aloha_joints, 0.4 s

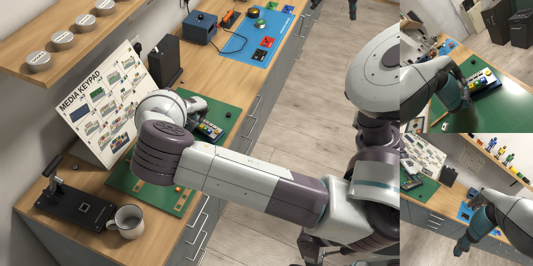R joints 102 132 -47 130 112 -70 12, 327 -561 405, 0 0 -100, 100 -9 0, 119, tips 21 -14 152, 30 130 154, 6 130 155. L joints 134 16 -129 93 -22 30 106, 663 -139 50, -2 -9 -100, 19 98 -10, 3, tips 24 -40 133, 27 -72 136, 9 -55 82. Torso joints 440. Camera 262 696 1097, 27 -58 -77, -90 -43 1
[2.331, 0.286, -2.244, 1.623, -0.383, 0.520, 1.843, 0.03, 0.024, -0.040, 0.133, 0.027, -0.072, 0.136, 0.009, -0.055, 0.082, 1.780, 2.297, -0.819, 2.265, 1.949, -1.227, 0.206, 1.00, 0.021, -0.014, 0.152, 0.030, 0.130, 0.154, 0.006, 0.130, 0.155, 0.440]

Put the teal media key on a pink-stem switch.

[2.331, 0.286, -2.244, 1.624, -0.383, 0.519, 1.842, 0.07, 0.024, -0.035, 0.133, 0.026, -0.079, 0.136, 0.009, -0.054, 0.086, 1.780, 2.297, -0.819, 2.265, 1.949, -1.227, 0.205, 1.00, 0.021, -0.014, 0.152, 0.030, 0.130, 0.154, 0.006, 0.130, 0.155, 0.440]
